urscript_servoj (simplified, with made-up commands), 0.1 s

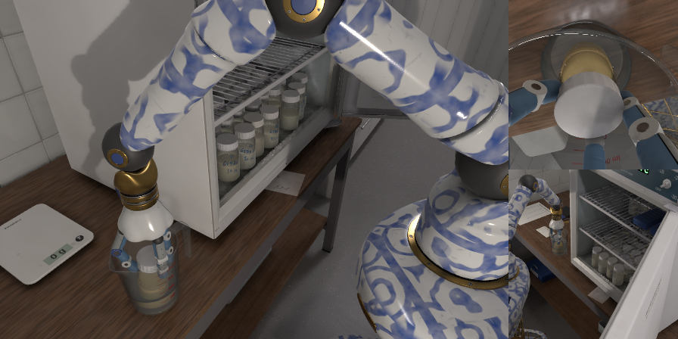R joints 19 49 -2 90 4 42 160, 545 -167 29, -1 3 -100, -100 5 1, 41, tips 0 -38 148, 17 22 157, -17 11 156. Torso joints 523. Camera 470 319 576, -18 -79 -59, -98 22 1
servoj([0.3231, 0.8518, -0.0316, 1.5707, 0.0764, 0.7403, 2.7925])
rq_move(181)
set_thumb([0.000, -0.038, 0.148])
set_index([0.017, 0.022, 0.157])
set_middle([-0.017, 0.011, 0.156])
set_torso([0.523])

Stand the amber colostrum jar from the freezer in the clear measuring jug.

servoj([0.3213, 0.8497, -0.0326, 1.5747, 0.0761, 0.7363, 2.7936])
set_thumb([0.000, -0.064, 0.148])
set_index([0.009, 0.008, 0.154])
set_middle([-0.013, 0.007, 0.155])
